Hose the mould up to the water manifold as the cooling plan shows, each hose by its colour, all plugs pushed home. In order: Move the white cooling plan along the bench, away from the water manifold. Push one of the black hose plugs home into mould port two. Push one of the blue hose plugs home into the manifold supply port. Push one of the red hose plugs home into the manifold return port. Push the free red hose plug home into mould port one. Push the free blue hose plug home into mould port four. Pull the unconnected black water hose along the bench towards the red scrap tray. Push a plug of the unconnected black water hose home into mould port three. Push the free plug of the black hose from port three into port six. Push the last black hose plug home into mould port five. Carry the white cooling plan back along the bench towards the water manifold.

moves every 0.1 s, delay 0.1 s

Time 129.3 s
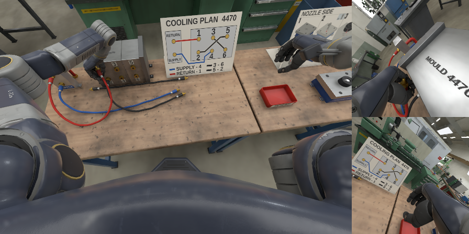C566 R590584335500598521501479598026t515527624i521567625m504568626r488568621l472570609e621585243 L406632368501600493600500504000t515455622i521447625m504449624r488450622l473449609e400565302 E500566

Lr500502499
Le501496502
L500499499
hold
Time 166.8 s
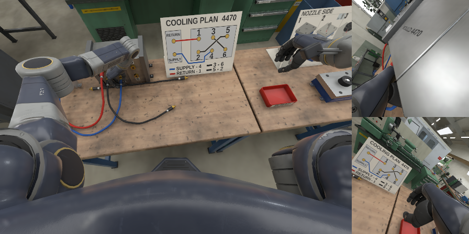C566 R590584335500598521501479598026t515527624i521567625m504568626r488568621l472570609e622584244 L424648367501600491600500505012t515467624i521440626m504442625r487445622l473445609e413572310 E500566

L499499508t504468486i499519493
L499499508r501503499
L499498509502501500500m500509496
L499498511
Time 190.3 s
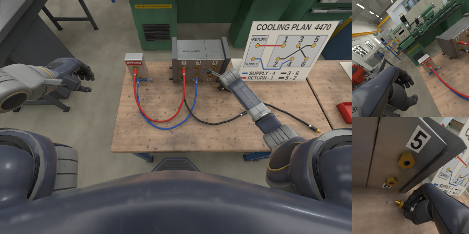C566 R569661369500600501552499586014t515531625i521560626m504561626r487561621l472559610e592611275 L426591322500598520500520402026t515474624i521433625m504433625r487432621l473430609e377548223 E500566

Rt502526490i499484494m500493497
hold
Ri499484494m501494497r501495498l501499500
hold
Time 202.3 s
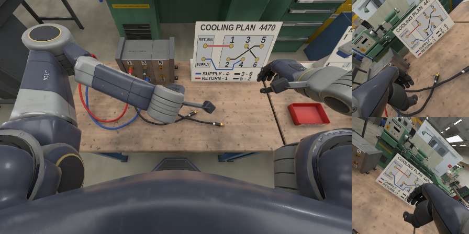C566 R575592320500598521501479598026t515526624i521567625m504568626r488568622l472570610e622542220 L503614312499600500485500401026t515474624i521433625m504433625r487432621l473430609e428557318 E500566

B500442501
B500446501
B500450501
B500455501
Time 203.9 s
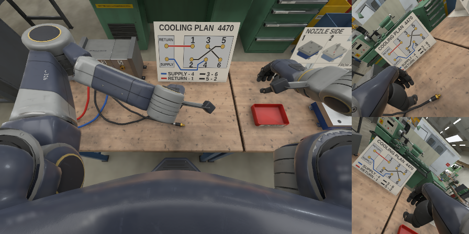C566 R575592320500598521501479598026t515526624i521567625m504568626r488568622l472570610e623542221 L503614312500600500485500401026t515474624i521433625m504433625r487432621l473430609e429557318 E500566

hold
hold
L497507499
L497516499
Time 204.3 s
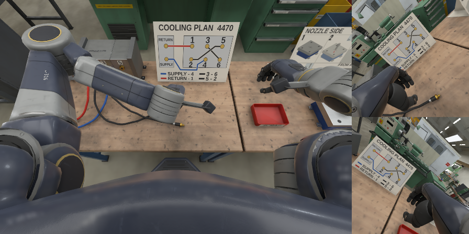C566 R575592320500598521501479598026t515526624i521567625m504568626r488568622l472570610e623542221 L503614312500600500485500401026t515474624i521433625m504433625r487432621l473430609e428557318 E500566

L496526498
L494533499500501500500e495514497
L492542499e493517496
L491546499500501499500e495520494
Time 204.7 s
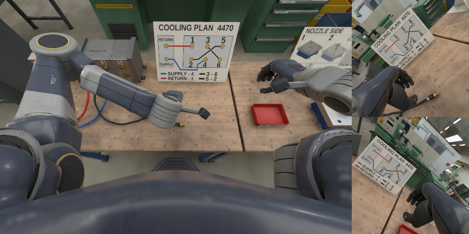C566 R575592320500598521501479598026t515526624i521567625m504568626r488568622l472570610e622542221 L501625312499600500485500401026t515474624i521433625m504433625r487432621l473430609e427562317 E500566

L493542498e495519495
L494534498e497516496
L495524498e498511497
L497515499500501500500
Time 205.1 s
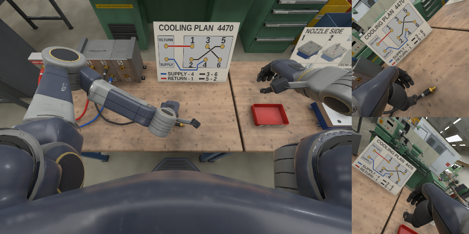C566 R575592320500598521501479598026t515526624i521567625m504568626r488568622l472570610e623542221 L499643311500600500484500401026t515474624i521433625m504433625r487432621l473430609e425570315 E500566

L498507499
hold
hold
hold
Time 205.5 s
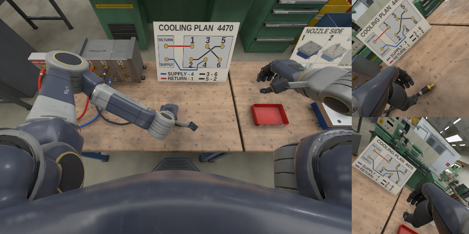C566 R575592320500598521501479598026t515526624i521567625m504568626r488568622l472570610e623542221 L498647311500600500483500402026t515474624i521433625m504433625r487432621l473430609e424572315 E500566

L502506499501499500500
L505513498501498500500
L507520498500498500500
L507523498500498500500e512515499
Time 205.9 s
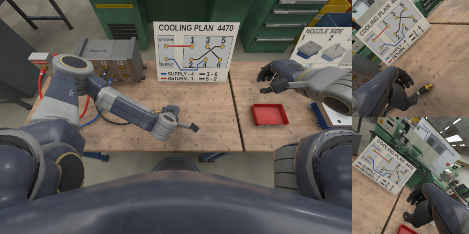C566 R575592320500598521501479598026t515526624i521567625m504568626r488568622l472570610e623542221 L499650311500600500484500401026t515474624i521433625m504433625r487432621l473430609e427575315 E500566

L504522498e510512499
L501518498e505509498
L499513498e502506498
L499508499
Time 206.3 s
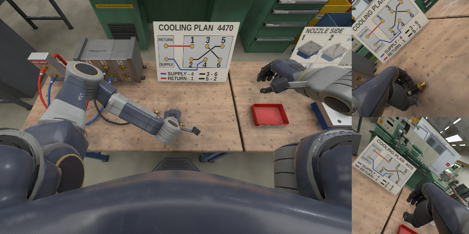C566 R575592320500598521501479598026t515526624i521567625m504568626r488568622l472570610e622542221 L501660311500600500486500401026t515474624i521433625m504433625r487432621l473430609e430581314 E500566

hold
L499501499i500499500
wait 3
L499500500t501497500i500502500m500504500r500503500l500504500
Lt500496500i500503500m500505500r500504500
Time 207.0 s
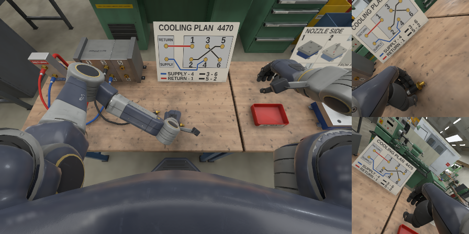C566 R575592320500598521501479598026t515526624i521567625m504568626r488568622l472570610e623542221 L501661311500600500486500401026t515474624i521433625m504433625r487432621l473430609e431581314 E500566

Li500504500m500505500r500504500l500505500
L499500499t500496500i500504500m500505500r500504500l500504500
Lt500496500i500504500m500505500r500504500l500504500
Lt500496500i500504500m500505500r500504500l500504500
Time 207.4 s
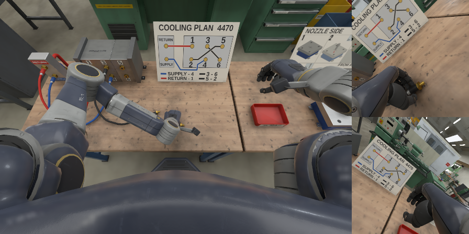C566 R575592320500598521501479598026t515526624i521567625m504568626r488568622l472570610e623542221 L501661311500600500486500401018t515471624i521437625m504439625r487437621l473436609e431581314 E500566

Lt500495500i500504500m500505500r500504500l500504500
Lt500498499i499500500m500501499r500506500l500505500
Lt501489497i499503499m500502499
Lt502481493i499507497m500504497
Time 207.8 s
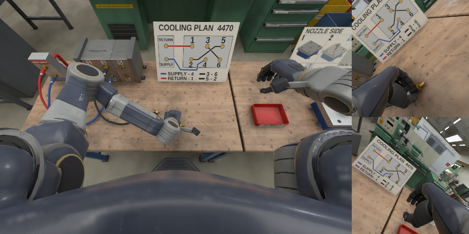C566 R575592320500598521501479598026t515526624i521567625m504568626r488568622l472570610e623542221 L501661311500600500486500401014t515470625i521440625m504442626r487441621l473441609e431581314 E500566

Lt503475491i500512496m501507497r500502500l500501500
Lt502477492
hold
Ll500501500
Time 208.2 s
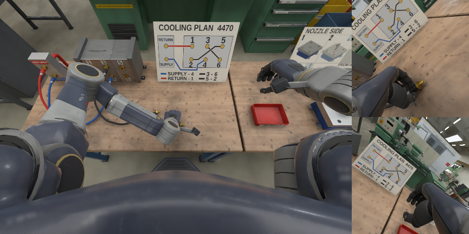C566 R575592320500598521501479598026t515526624i521567625m504568626r488568622l472570610e623542221 L501661311500600500486500401012t515467624i521440625m504442625r487445622l473444609e431581314 E500566

L499499499t502477492m500508497r500503500
L499492499
L499483500
L496473501500499500500e494486503
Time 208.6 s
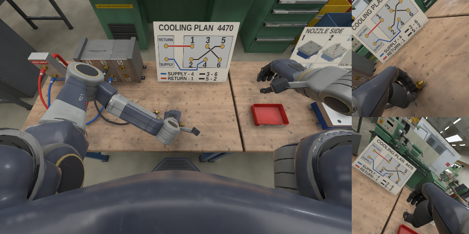C566 R575592320500598521501479598026t515526624i521567625m504568626r488568622l472570610e623542221 L501660311500600500486500401012t516467624i521439625m504442626r487445622l473445609e430581314 E500566

L491466503500497500500e489480504
L484459508500495500500e480475502
L476456514500493500500e471472498
L465458520500488500500e463471492
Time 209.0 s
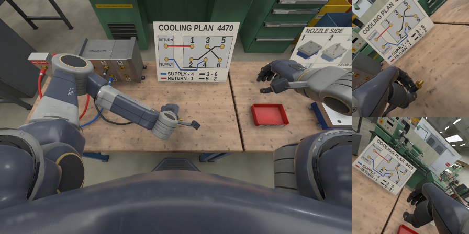C566 R575592320500598521501479598026t515526624i521567625m504568626r488568622l472570610e622542221 L497646313500600500490500400011t516467624i521439626m504442626r487445623l473445609e425573315 E500566

L456464524500483500500i499514495l500501500e460473486
L450477528500478500500e460481481
L447490531500475501500e464490479
L448498531500473501500e471497480
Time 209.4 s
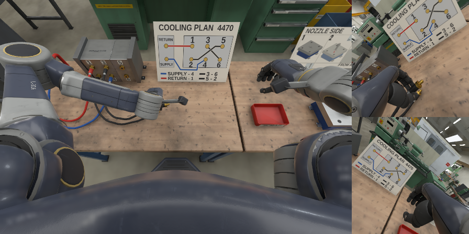C566 R575592320500598521501479598026t515526624i521567625m504568626r488568622l472570610e623542221 L483631322500600500510500400011t516467624i521439626m504442626r487445622l473445609e408562309 E500566

L451500529500472501500e479499484
L455500526500471501500e485501488
L459500524499472501500e491502492
L461502522499472501500e496505495
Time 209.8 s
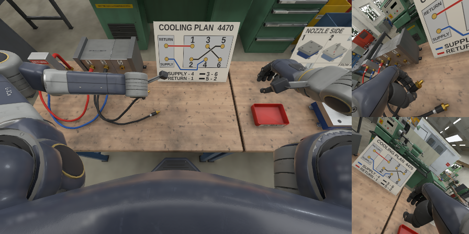C566 R575592320500598521501479598026t515526624i521567625m504568626r488568622l472570610e623542221 L459630337499600499554500416011t516467624i521439626m504442626r487446622l473446609e398561302 E500566

L463505521500472501500e498508497
L465511520500472501500e501512499
L467516519500472501500e503512501
L471520516500475501500
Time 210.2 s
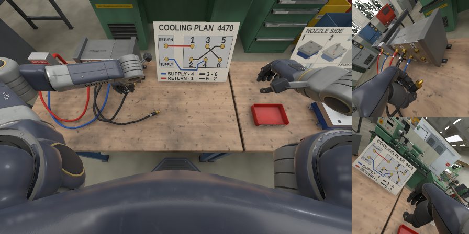C566 R575592320500598521501479598026t515526624i521567625m504568626r488568622l472570610e623542221 L442633346499600498584499446011t516467624i521439626m504442626r487446622l473446609e397565300 E500566

L475522514500478501500
L481521510500481500500
L485518507500485500500
L489513505500489500500
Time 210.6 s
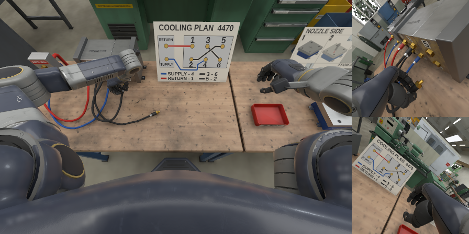C566 R575592320500598521501479598026t515526624i521567625m504568626r488568622l472570610e623542220 L432642353500600497597499477011t516467624i521439626m504442626r487446622l473446609e400571301 E500566

L493508503500493500500
L497504501
hold
hold
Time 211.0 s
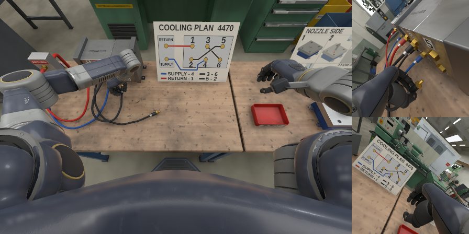C566 R575592320500598521501479598026t515526624i521567625m504568626r488568622l472570610e623542220 L428647354501600496599499489011t516467624i521439626m504442626r487446622l473446609e401575301 E500566

hold
L500500504
L501501510499500501500
L502501514498501501500e513497511
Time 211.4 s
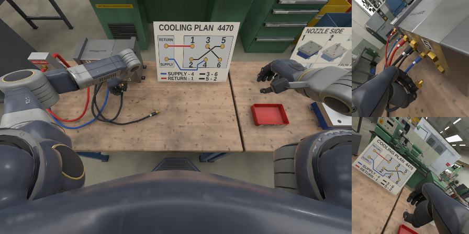C566 R575592320500598521501479598026t515526624i521567625m504568626r488568622l472570610e623542220 L429647356500600496599499489011t516467624i521439626m504442626r487446622l473446609e402575302 E500566

L502501516498501500500e514496512
L501501517498501500500
L500501515
L500500511
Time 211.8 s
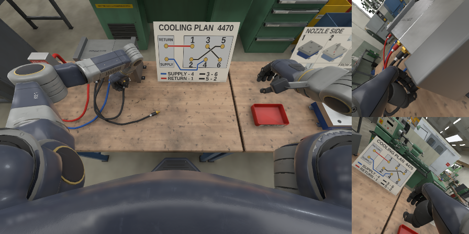C566 R575592320500598521501479598026t515526624i521567625m504568626r488568622l472570610e623542220 L429648363499600493599500488011t516467624i521439626m504442626r487446622l473446609e408574306 E500566

L500500508500500500500
L500500507
L500499506
L499499505
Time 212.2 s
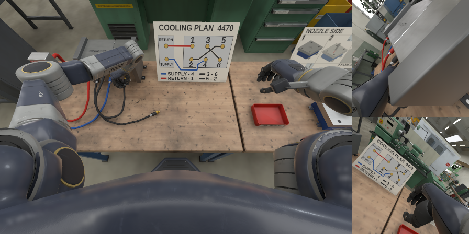C566 R575592320500598521501479598026t515526624i521567625m504568626r488568622l472570610e623542220 L430648368499600492599500488011t516467624i521439626m504442626r487446622l473446609e411574308 E500566

L499499505
L500499505
L500499507
hold
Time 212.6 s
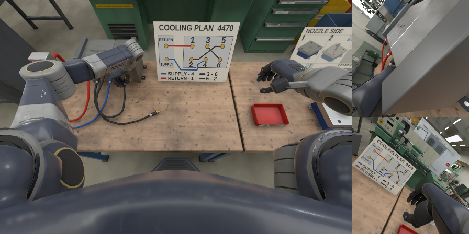C566 R575592320500598521501479598026t515526624i521567625m504568626r488568622l472570610e623542221 L429648369499600492599500488011t515467624i521439626m504442626r487445623l473446609e413574310 E500566

hold
hold
L500498501
L500497498
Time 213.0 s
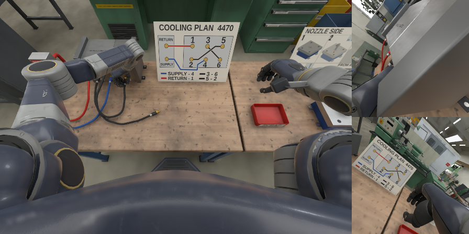C566 R575592321500598521501479598026t515526624i521567625m504568626r488568622l472570610e623542221 L429649370499600491599500488011t514467624i521439625m504442626r487445623l473446609e414574310 E500566

L499498496
L499500495
hold
L499500499
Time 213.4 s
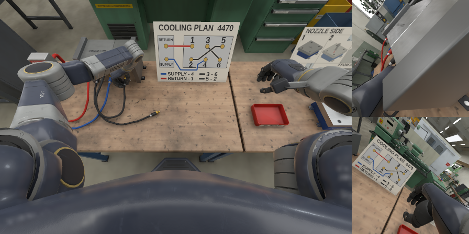C566 R575592320500598521501479598026t515526624i521567625m504568626r488568622l472570610e623542220 L429649368499600492599500488011t516467624i521439626m504442626r487446622l473446609e412574308 E500566

L499500502
L499500504
L499499505
L500499505
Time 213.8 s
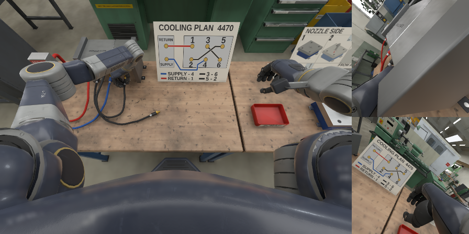C566 R575592320500598521501479598026t515526624i521567625m504568626r488568622l472570610e623542220 L429649369499600492599500488011t515467624i521439626m504442626r487446622l473446609e413575309 E500566

Le504496504
L500498503
hold
hold
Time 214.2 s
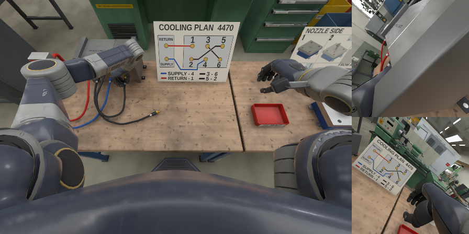C566 R575592320500598521501479598026t515526624i521567625m504568626r488568622l472570610e623542221 L429649370499600492599500488011t515467624i521439626m504442626r487446622l473446609e414574310 E500566

L500497505498500500500t503471488i499517494m501510496
L501496507496499501500t503469486i499518493m501511495
L501496509r501502499
L501497509500500500500l500501500
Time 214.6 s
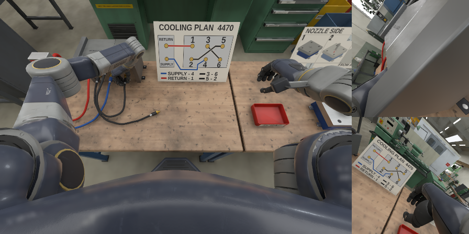C566 R575592320500598521501479598026t515526624i521567625m504568626r488568622l472570610e623542221 L429648371499599488599500489011t515467624i521439626m504442626r487446622l473446609e417573312 E500566

L501497510
L501497511
L501497513
L502497513
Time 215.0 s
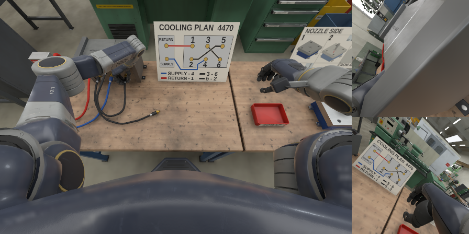C566 R575592321500598521501479598026t515526624i521567625m504568626r488568622l472570610e623542222 L429648373499599486599500490011t514466624i521439626m504442626r488445622l473447609e419574314 E500566

L501498511
L501498511
hold
L501498511
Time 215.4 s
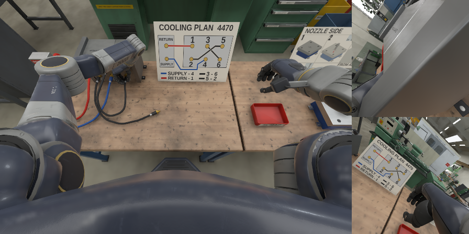C566 R575592321500598521501479598026t515526624i521567625m504568626r488568622l472570610e623542222 L430648374499599486599500490011t514466624i521439626m503442626r488446622l473447609e421574314 E500566

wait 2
L501498508
L500498504
L500498499
L499499495
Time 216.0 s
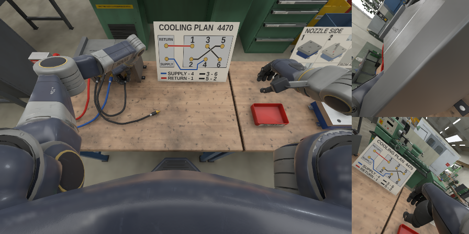C566 R575592321500598521501479598026t515526624i521567625m504568626r488568622l472570610e623542222 L430648374499599487599500489011t514466624i521439626m503442626r488446622l473447609e420574313 E500566

L499499495
hold
Lt502476491i499515495m500510496r500503500
Lt502474490i499516494
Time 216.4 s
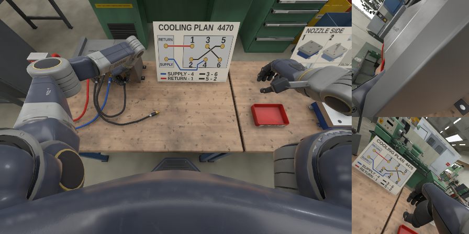C566 R575592320500598521501479598026t515526624i521567625m504568626r488568622l472570610e623542220 L429648371499599488599500489011t516466624i521439626m504442626r488446622l473447609e417574311 E500566

Li499517494
L499499497t501480493i500511496m501505497r499498500l499496501
L499499498t500495498i500501498m501496498r500491499l498490501
Lt499505500i500495499m500491499r500490499l499487500
